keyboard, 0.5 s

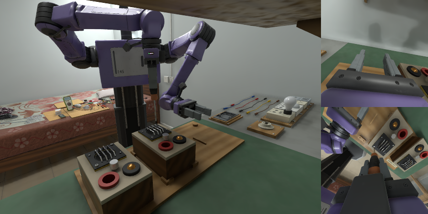R -30 109 592, 0 100 0, 1 0 -100, 30. L 160 235 597, 63 6 -77, -77 0 -63, 54. Camera 1184, -1 32 95, 100 4 0

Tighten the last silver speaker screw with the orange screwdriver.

R> d2 w3 e57 x29
